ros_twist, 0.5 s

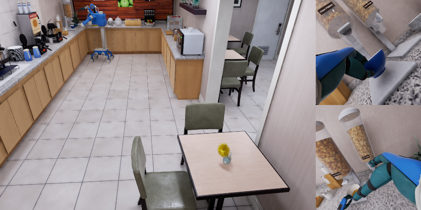R 526 -261 1342, 22 86 -47, 97 -25 1, 96, tips 15 -12 123, 21 106 124, 4 106 125. L 633 68 957, 68 -10 -72, -72 11 -69, 0, tips 15 -38 124, 20 -52 125, 4 -54 125. Base. Camera -2046 6166 2000, 5 -87 -49, -100 -7 1

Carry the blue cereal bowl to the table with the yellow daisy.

right_twist: {linear: {x: 0.000, y: 0.001, z: 0.000}, angular: {x: 0.00, y: 0.00, z: 0.00}}
right_gripper: {position: 0.096}
right_thumb: {thumb_x: 0.000, thumb_y: 0.000, thumb_z: 0.000}
right_index: {index_x: 0.000, index_y: 0.000, index_z: 0.000}
right_middle: {middle_x: 0.000, middle_y: 0.000, middle_z: 0.000}
left_twist: {linear: {x: -0.138, y: 0.020, z: 0.084}, angular: {x: 0.00, y: 0.00, z: 0.00}}
left_gripper: {position: 0.000}
left_thumb: {thumb_x: 0.000, thumb_y: 0.000, thumb_z: 0.000}
left_index: {index_x: 0.000, index_y: 0.000, index_z: 0.000}
left_middle: {middle_x: 0.000, middle_y: 0.000, middle_z: 0.000}
cmd_vel: {linear: {x: 0.000, y: 0.000}, angular: {z: 0.000}}
